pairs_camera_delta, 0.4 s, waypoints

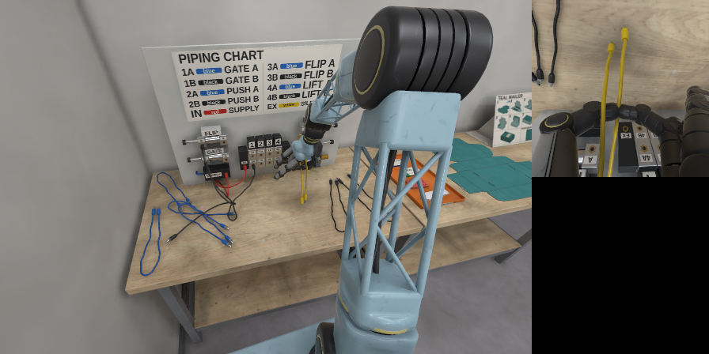R 146 -35 971, -10 58 81, -98 10 -20, 0, tips 0 -13 157, 30 108 170, 0 5 159, -30 94 176. Base. Head -16 40. Camera 749, 0 -77 -64

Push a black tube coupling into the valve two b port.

position x=+0 y=+0 z=+0 thumb thumb_x=+0 thumb_y=+16 thumb_z=-11 index index_x=+0 index_y=+0 index_z=+0 middle middle_x=+0 middle_y=-24 middle_z=-17 ring ring_x=+0 ring_y=+0 ring_z=+0 | base forward=+0 left=+0 turn_left=+0.0
